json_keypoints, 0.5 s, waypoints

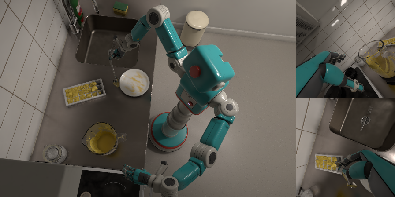R 235 -446 199, 96 1 -28, -25 -45 -86, 0, tips 10 27 82, 16 32 82, 5 35 83, -6 28 37, -14 27 34. L 485 88 333, 10 -51 -86, -60 65 -46, 63, tips 10 8 81, 14 -69 82, 3 -70 83, -8 -70 80, -19 -69 68. Camera 484 107 1153, -26 -24 -94, -77 63 5
{"right": {"points": [119.6, -447.0, 232.6, 237.2, -441.9, 207.5, 232.3, -450.9, 190.3], "thumb": [9.7, 27.0, 81.7], "index": [16.0, 32.3, 82.4], "middle": [4.8, 34.7, 83.4], "ring": [-6.3, 27.9, 37.2], "little": [-14.0, 27.4, 34.1]}, "left": {"points": [473.1, 148.4, 435.8, 460.3, 114.9, 313.9, 510.7, 60.5, 352.1], "thumb": [9.9, 7.6, 81.3], "index": [13.9, -69.5, 82.1], "middle": [2.6, -69.8, 82.7], "ring": [-8.3, -70.2, 80.2], "little": [-18.6, -68.7, 67.6]}}

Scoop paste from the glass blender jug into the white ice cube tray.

{"right": {"points": [207.2, -456.1, 261.6, 317.8, -416.0, 235.7, 315.4, -425.8, 218.4], "thumb": [18.7, 52.3, 65.7], "index": [11.8, 20.7, 76.2], "middle": [2.0, 17.8, 72.0], "ring": [-6.4, 28.0, 37.0], "little": [-13.6, 27.0, 34.2]}, "left": {"points": [473.1, 147.9, 435.7, 460.3, 114.4, 313.8, 510.6, 60.0, 352.0]}}
